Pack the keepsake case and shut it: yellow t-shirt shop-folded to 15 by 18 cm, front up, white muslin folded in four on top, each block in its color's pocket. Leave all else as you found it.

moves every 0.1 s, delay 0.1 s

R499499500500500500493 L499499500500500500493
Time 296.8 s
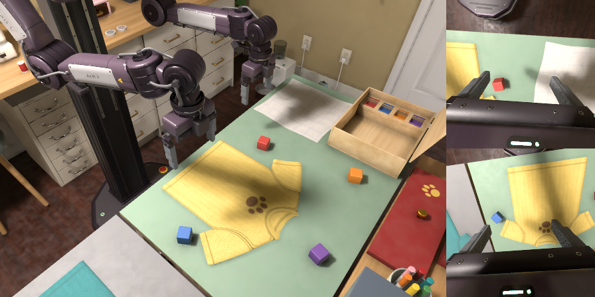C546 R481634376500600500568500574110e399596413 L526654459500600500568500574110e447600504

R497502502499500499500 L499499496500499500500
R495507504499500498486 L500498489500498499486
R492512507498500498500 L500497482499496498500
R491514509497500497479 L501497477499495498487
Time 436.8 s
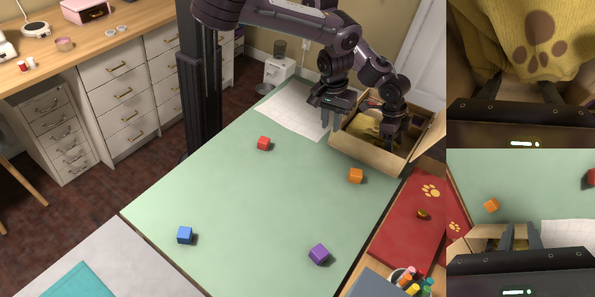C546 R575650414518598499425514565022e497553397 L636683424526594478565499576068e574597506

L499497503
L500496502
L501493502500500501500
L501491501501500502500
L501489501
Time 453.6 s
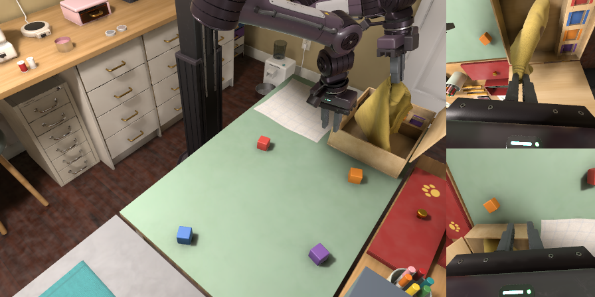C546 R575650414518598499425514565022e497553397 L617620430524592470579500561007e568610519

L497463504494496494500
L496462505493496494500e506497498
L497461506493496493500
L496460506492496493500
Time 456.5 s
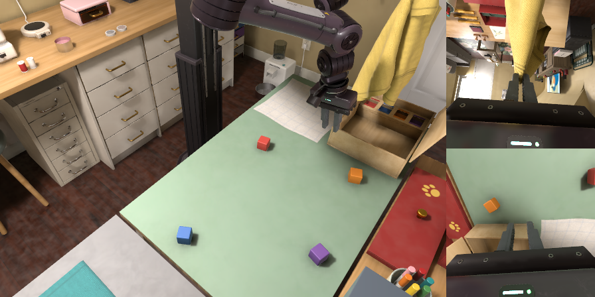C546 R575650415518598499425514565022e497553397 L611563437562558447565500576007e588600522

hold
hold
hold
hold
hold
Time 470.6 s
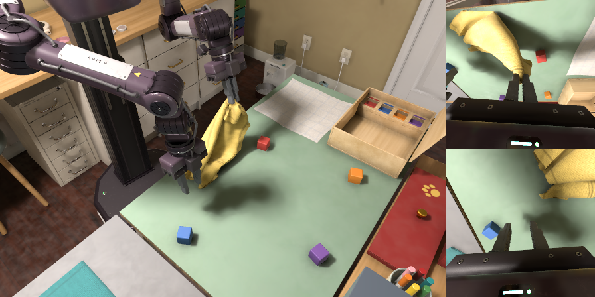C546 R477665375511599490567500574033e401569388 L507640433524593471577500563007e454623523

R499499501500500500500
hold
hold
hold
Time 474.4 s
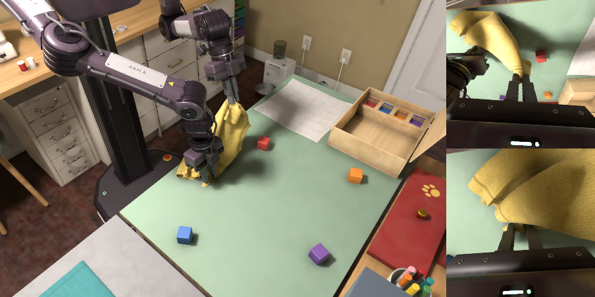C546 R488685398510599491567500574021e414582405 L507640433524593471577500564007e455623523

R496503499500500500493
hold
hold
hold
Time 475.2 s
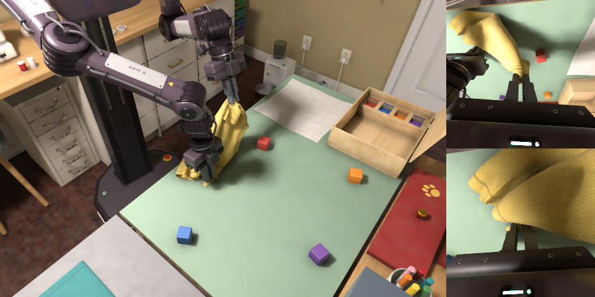C546 R487685397510599491567499574011e414582405 L506640433524593471577500564007e455623523

R497503500499500500495
R497503500499500500495
hold
hold
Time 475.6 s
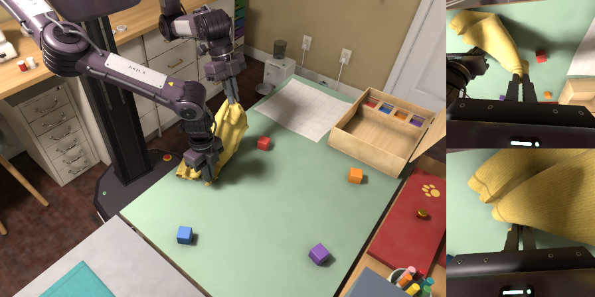C546 R488685397511599491567500574006e414582405 L507640433524593471577500564007e455623523

hold
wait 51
R495499499 L499497500
R494494498 L499495500
R494489496499501499500e494492489 L499493500500499500500
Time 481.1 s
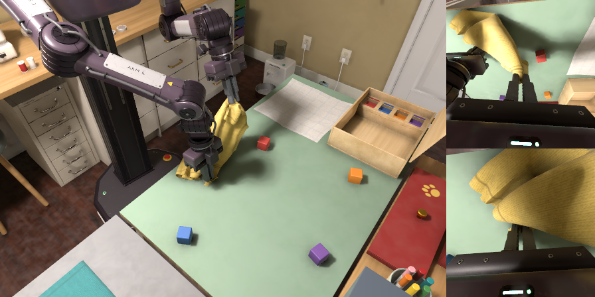C546 R487685397510599491567500574006e414582404 L507640433524593471577500563007e455623523

R495483496 L498491501
R493480496499500499500 L498490501499499499500
R493478496498500498500 L499490501
R492477495498500498500 L499490501500499500500
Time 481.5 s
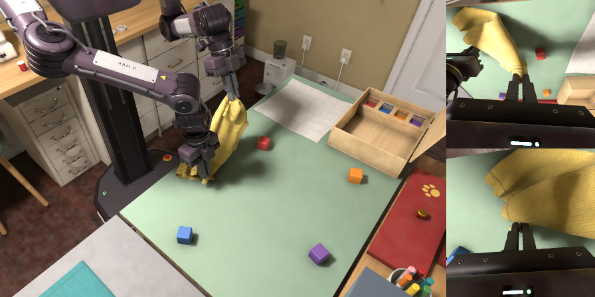C546 R485678395512599489568500574006e410578398 L507636433525592471576500565007e455623522

R492476495 L499490501500499500500
R492476495499500499500 L499491500500499499500
R492475495498500498500 L499491501499498499500
R489475495498500498500 L498492502
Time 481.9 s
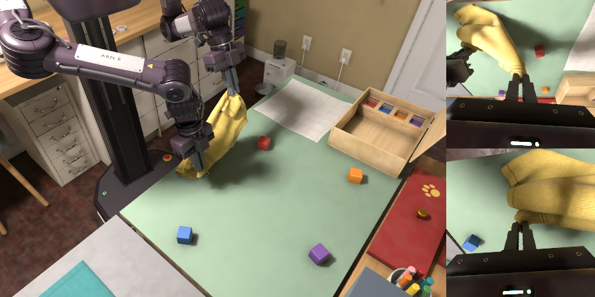C546 R482667393515598486568500574006e404574391 L507632433526592471575500566007e456623521

R487473496498500498500e485486486 L496492502
R483469496498500498500 L494492501499499499500
R481467497498500498500 L492492502499498499500
R479467498498500498500 L490493503e501499501
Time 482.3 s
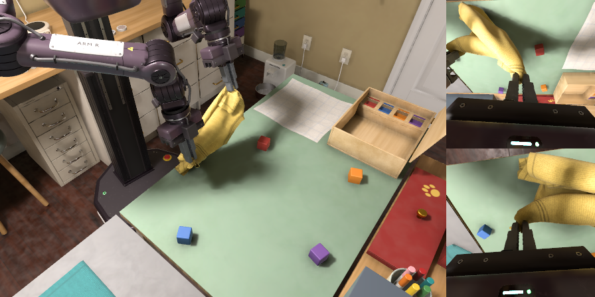C546 R476655391518597483568500574006e396568385 L505629433527591470574500567007e457623521

R478467499498500497500 L489493504499499499500e500499502
R477469499498500497500 L489493504499498499500
R478472500498500498500e481481491 L488494505
R479478502498500499500e485480493 L488496505500499500500
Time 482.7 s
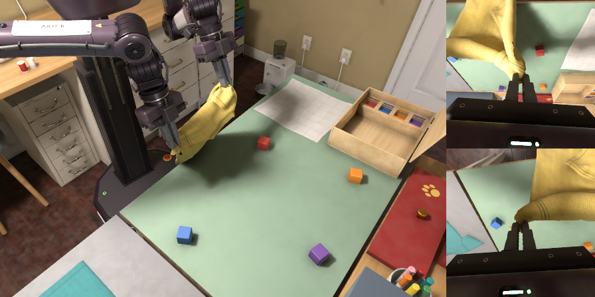C546 R466641390522595480567499574006e384562379 L501626435529591470572500569007e458623524

R480484504498500498500e484486495 L489498505500499500500
R481490505498500498500e484492496 L489499506500499500500
R482493506498500498500 L487500507500498500500
R482494508 L486502507
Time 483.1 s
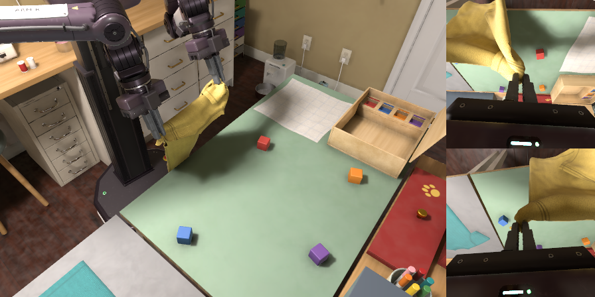C546 R458635392525594477567500574006e376555376 L496625437529591470571500570007e459623527

R480495509498501499500e488493497 L485503508500499500500
R480495509498501498500e488488498 L484503509500499500500
R481496510499500498500e486492498 L484503510500498500500
R481496510499500499500e488497499 L485503510
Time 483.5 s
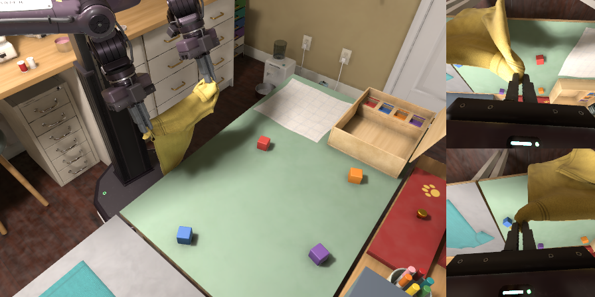C546 R449632395528593475568500573006e370552376 L489627440530591471569500572007e461622533

R482497509498500499500 L486504509500499500500
R485497508 L487504508
R488498507499500499500 L489503507500499500500
R491498506 L492502505
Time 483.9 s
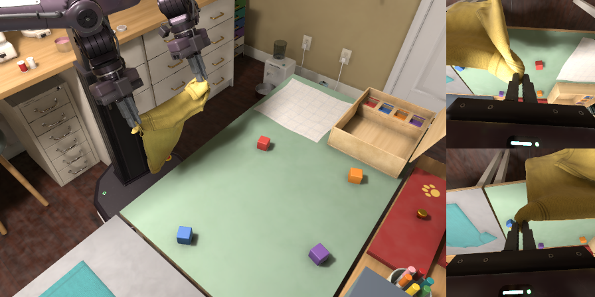C546 R443631399529592473568500574006e365552375 L483629444531591471568500573007e464620539

R494499504 L495501504
R497499502
hold
hold
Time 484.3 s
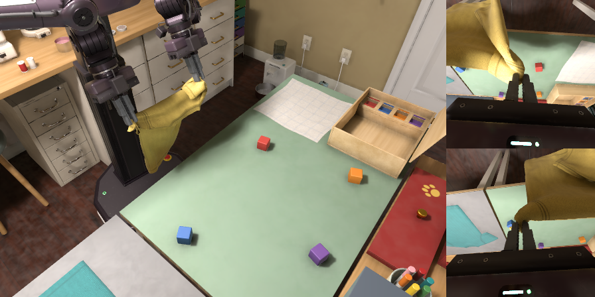C546 R440631400530592473568500574006e363552375 L482629445531591471568500573007e465619541

hold
hold
hold
R500499502
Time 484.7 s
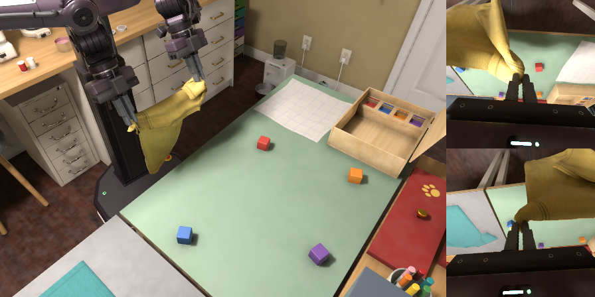C546 R440631400530592473568500574006e363552375 L482629445531591472568500573007e465619541

hold
hold
hold
hold
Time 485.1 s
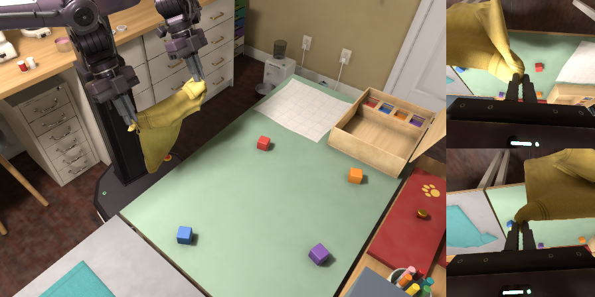C546 R441631400530592473568500574006e364552375 L482629445531591472568500573007e465619541

hold
hold
hold
hold
R500504501 L500503502500501500500
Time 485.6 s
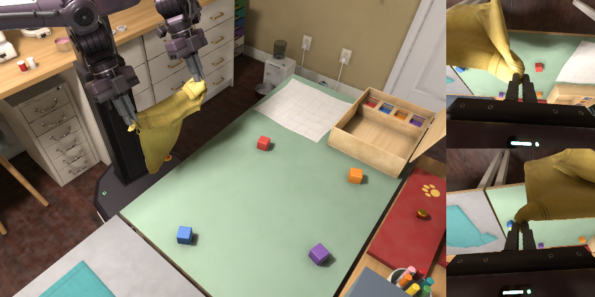C546 R441631400530592473568500574006e364552375 L482629445531591472568500573007e465619541

R499508501 L500507502501503499500
R499511501 L499510502502505499500
R500513501500500501500 L499511501502506499500
R500515501 L500512501503507498500
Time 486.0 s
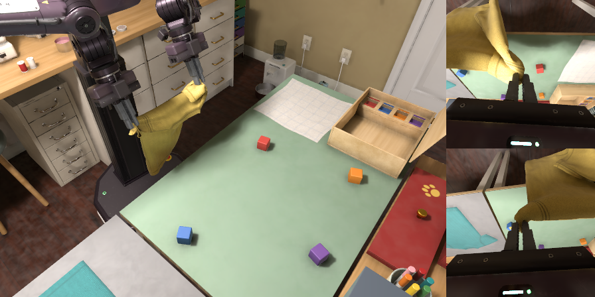C546 R441635400529592473568500574006e363553375 L482633445530591472572498570007e465619543

R499516501501500501500 L500514501503508498500
R499515501 L500514501503509498500
R499515501 L499512501504509498500
R499513501501500500500e500503501 L499510502504509497500
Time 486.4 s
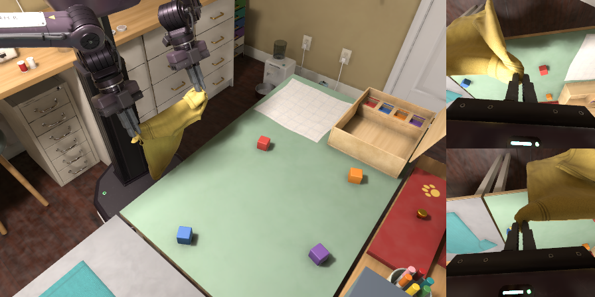C546 R441642400528592474568500574006e364557376 L482639445530591472580492560007e465618545

R499511501501500501500 L500508501503510497500
R500508501 L500507501503510498500
R500508502 L500505501504510498500
R500507501501500501500 L499504501504511497500
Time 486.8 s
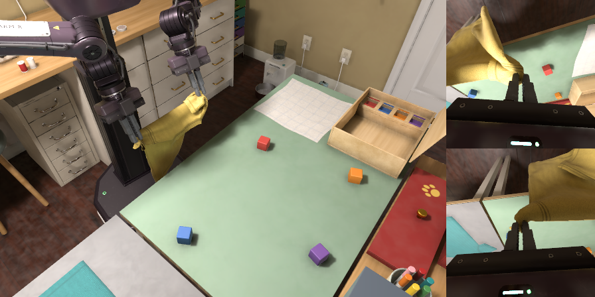C546 R441647400527593475568500574006e364559376 L482643445529592473587486547007e465618546

R499506500 L499504501504512496500
R499506501 L500504501504514496500
R499506501501500501500 L500504501505515496500
R499506501 L499504502505515496500
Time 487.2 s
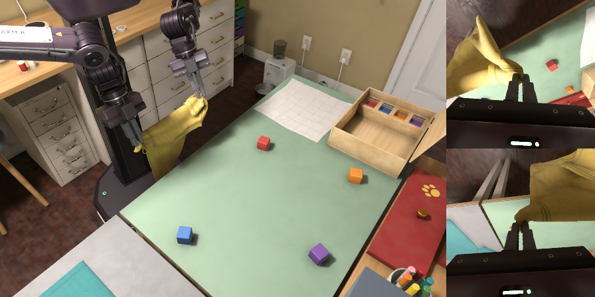C546 R441650400526593476568500574006e365560376 L482644445529592473594479527007e464618546

R500505501 L500504502505515496500
R500505501500500501500 L500504501505515496500
R499505501 L499503501505516496500
R499506501501500501500 L499502501505516496495
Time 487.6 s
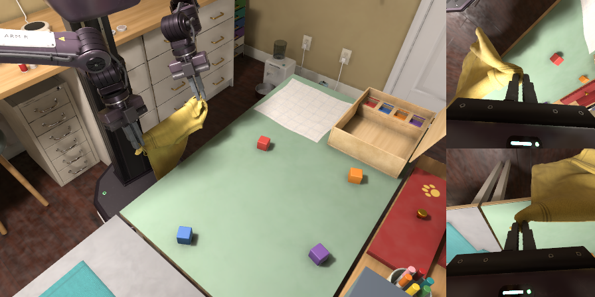C546 R441653400525594477568500574006e365562376 L482646445528592474596472503007e463619546

R499505500 L499503501505515496500
R499504501 L500503501505515496500
R499504501500500501500 L500502501505514496500
R500504501 L500502501504513496500
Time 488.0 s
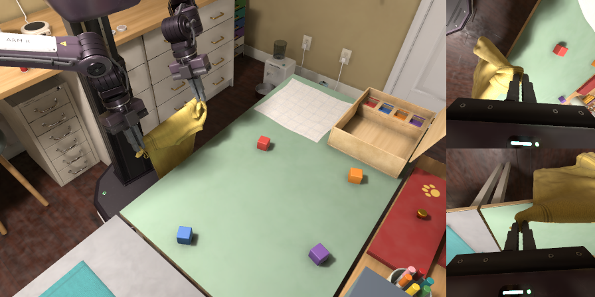C546 R441655400524594478568500574006e365563377 L482648445528593474592467478004e461619545

R500503501 L500502501504513497500
R499502500501500500500 L500501502504511497500
R499502500 L499501502503510497500
R499502501500500501500 L500501501503508497500
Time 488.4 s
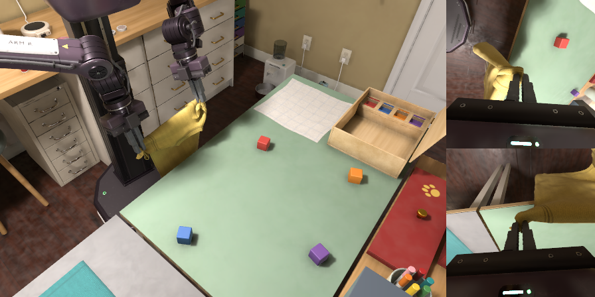C546 R441657400523595479568500574006e366564377 L482649445527593475585464461004e460619544

L500501501502507498500
R500501501 L500500501501505499500
R499500500500500500500 L500500502501503499500
R499500501
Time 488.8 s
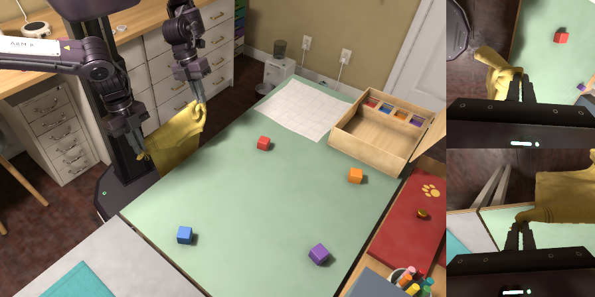C546 R441658400523595479568500574006e366564377 L482649445527593474580463452004e460620544

hold
hold
R499499500
hold
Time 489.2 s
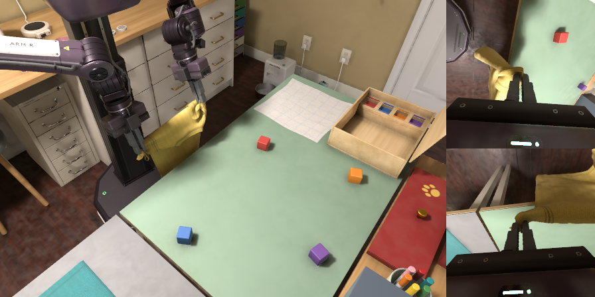C546 R441658400523595479568500574006e366564377 L482649445528593474579463451004e460619544

hold
hold
hold
hold
hold
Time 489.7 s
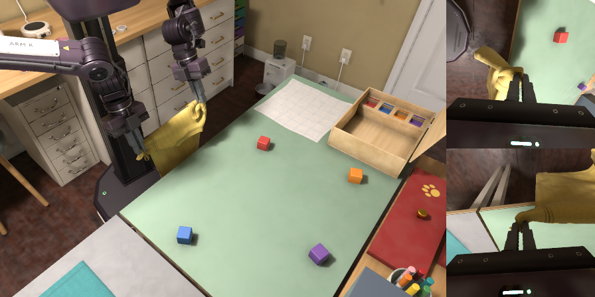C546 R441658400523595479568500574006e366564377 L482649445527593474579463451004e460619544

hold
hold
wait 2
R500498501 L499501501
R500497501 L500503501501500500500
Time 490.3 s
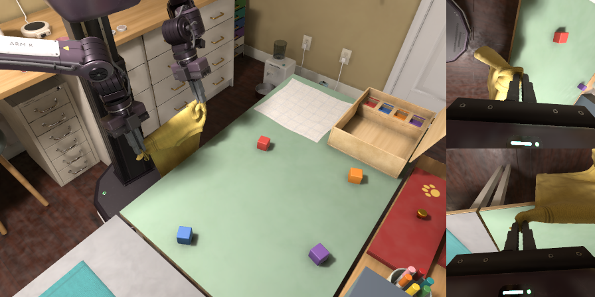C546 R441658400523595479568500574006e366564377 L482649445527593474579463451004e460619544

R500495501 L500506501
R500494501 L500508500501500501500
R500493500 L500508500
R500493500 L499509500
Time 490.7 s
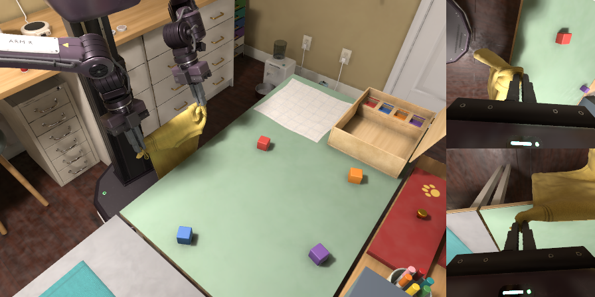C546 R441656400523595479568500574006e366563377 L482652445527593476580465451004e461619544

R500493501 L499509501
R500493501 L500509501501500501500
R500493501 L500508500
R500494501e503495499 L499507500
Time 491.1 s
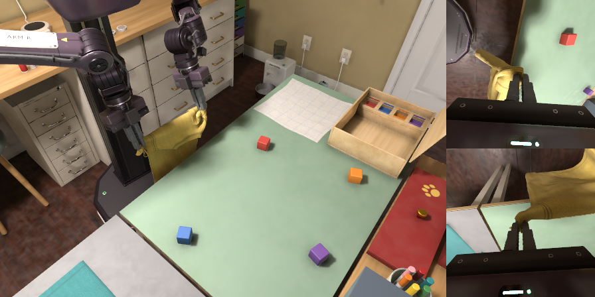C546 R441653400523595479568500574006e366562377 L482657445526594477580466451004e464619544

R500496501 L500505501500501500500
R500497501 L499503501
L499501501
hold
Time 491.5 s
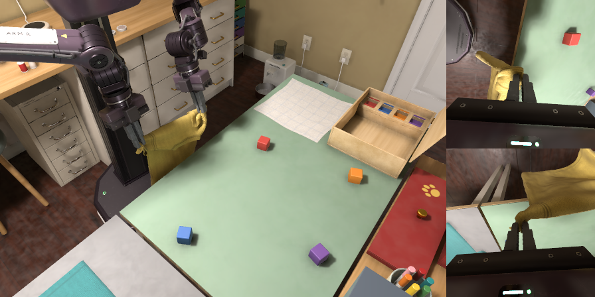C546 R442652400523595479568500574006e367561376 L482659445525594477580466450004e465619544

hold
hold
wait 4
R501496500 L502496501
R503491500499500499500 L504492501500500499500
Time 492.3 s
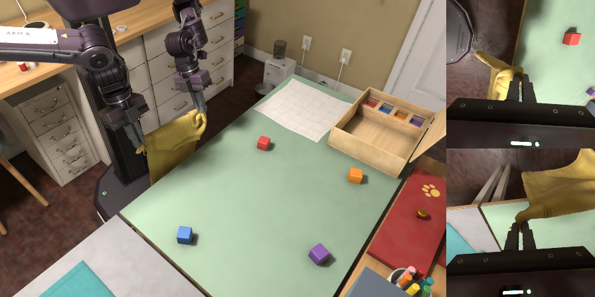C546 R441652400523595479568500574006e367561376 L482659445525594477580466450004e465619544

R506487500 L506488500499500498500
R508485500499500499500 L508484500498500497500
R510483499498500498500 L511482500498500497500
R512481500498500498500 L512481500498500498500
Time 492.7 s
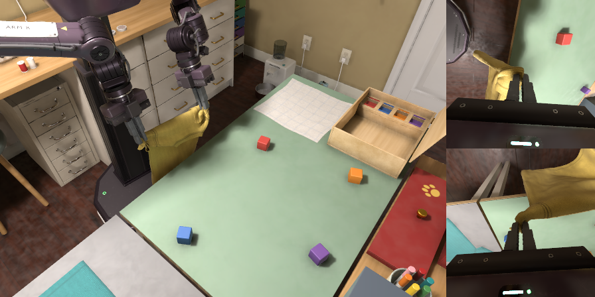C546 R444647400524595478568500574006e368559376 L485654444527593475579464451004e463619544

R512480500498500499500 L512479500498500498500
R513479499498500498500 L513479500498500497500
R514479499498500498500e511487499 L514478499498500496500
R514479499498500498500 L514478499498500496500
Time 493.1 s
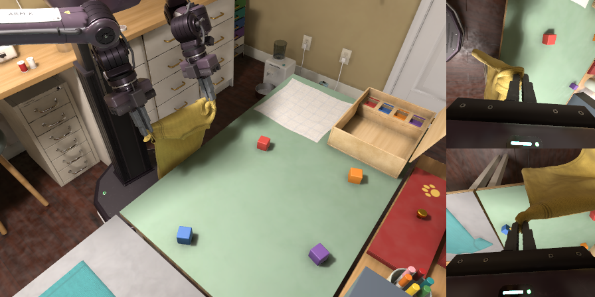C546 R450638399527593475568500574006e372556376 L490645444530591472578460452004e457621541

R514480499498500498500 L515479500497500497500
R514481499498500498500e512485502 L515480500497500497500
R515480499498500498500e514480502 L515480499498500497500e490503481
R516480499498500498500e514482503 L516480499498500497500e491504478
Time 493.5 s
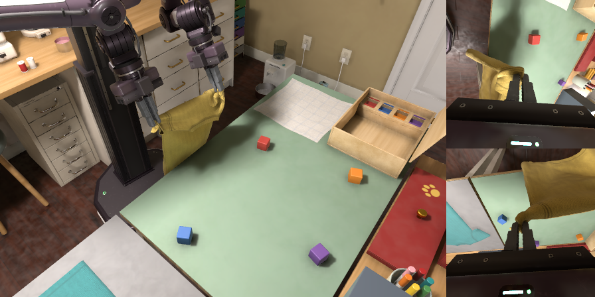C546 R456630399530592473567500574006e377550376 L497636443534589468576454454004e453622537

R517480499498500498500e515478504 L518480499498500497500e493503478
R520478498497500497500e515478505 L520478498498500497500e496502478
R521477498497500497500e515483506 L522477498498500497500
R521478499498500498500 L522478499498500497500
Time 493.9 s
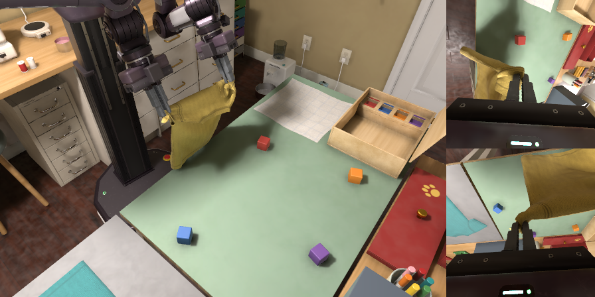C546 R464621397533589470567500574006e383540378 L505627442537586466574450455004e449623527

R521479498498500498500 L521479499498500497500
R519481498498500498500 L520481498498499497500
R517483498498500497500 L518483498498500497500
R515485498498500498500 L515485499498500497500
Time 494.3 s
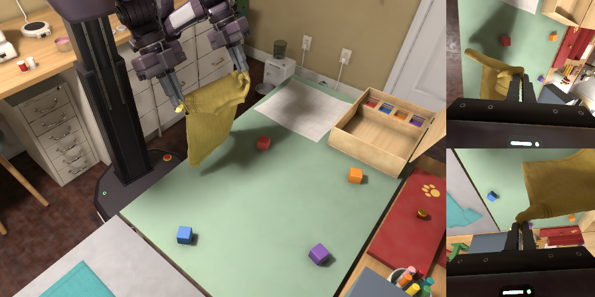C546 R474612396536588467567500574006e389536380 L514619440540584463573446457004e448623516

R512489498498500499500 L511489499
R508493498 L508494498
R504499498 L505499498
R501504498 L502503498
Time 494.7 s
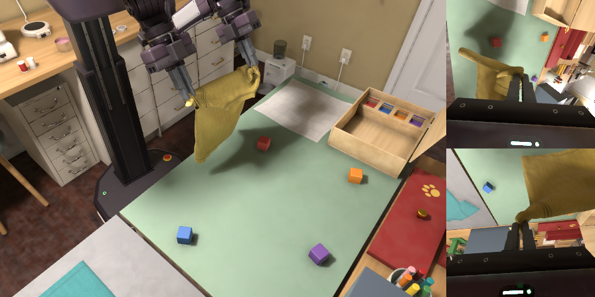C546 R480608395537586465567501574006e392534382 L520614439542582461571444458004e450622511

R499508498 L501508499500500500500
R499511498501500500500 L500511499501500501500
R499513498501500501500 L499513499
R499514498501500501500 L499514498501500501500
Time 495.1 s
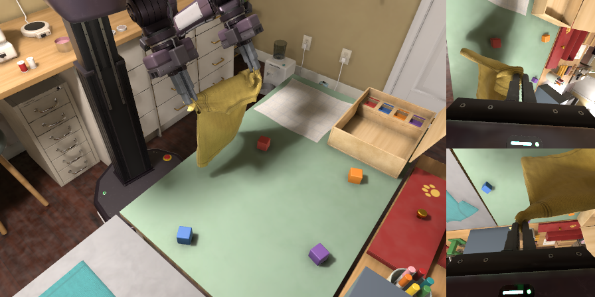C546 R480611394537586466567500574006e393536382 L521617438541583462572445458004e452623512

R499514498501500501500 L499513498
R498512497 L499511497501500501500
R497509495e499503499 L498509495
R496508493 L497507493
